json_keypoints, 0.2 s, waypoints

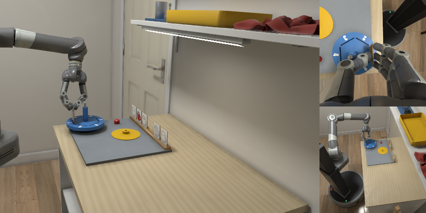R 503 -88 130, -41 -14 -90, -58 80 14, 0, tips 0 -13 175, 30 9 178, 0 9 178, -30 9 178. Base. Camera -643 -797 541, 93 24 -29, 26 -96 5
{"arm": {"points": [551.4, -71.4, 238.8, 508.4, -95.8, 129.0, 496.7, -79.8, 131.8], "thumb": [0.0, -13.1, 175.4], "index": [30.3, 9.3, 177.6], "middle": [0.0, 9.2, 178.4], "ring": [-30.3, 9.0, 177.9]}, "base": [0.0, 0.0, 0.000]}

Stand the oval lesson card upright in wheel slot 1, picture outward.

{"arm": {"points": [550.9, -69.4, 236.7, 507.9, -93.9, 126.9, 496.1, -77.8, 129.8], "thumb": [0.0, -9.3, 173.5], "index": [30.3, 7.4, 176.8], "middle": [0.0, 4.9, 176.4], "ring": [-30.3, 7.5, 176.9]}}
